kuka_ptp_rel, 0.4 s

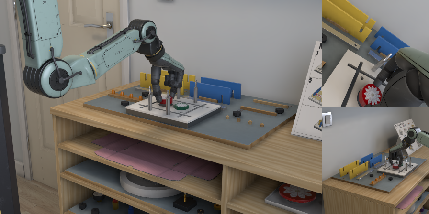R joints -4 -3 113 -1 -73 1, 548 46 70, -1 0 -100, 100 5 -1, 25, tips 19 26 149, 20 87 150, 8 54 76, -13 52 67. Torso joints 714. Base. Camera -442 -1012 495, 64 70 -31, 74 -68 0

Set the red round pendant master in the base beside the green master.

PTP_REL {A1 0.04, A2 -0.22, A3 -0.98, A4 0.02, A5 1.21, A6 -0.02}
GRIP(10.1)
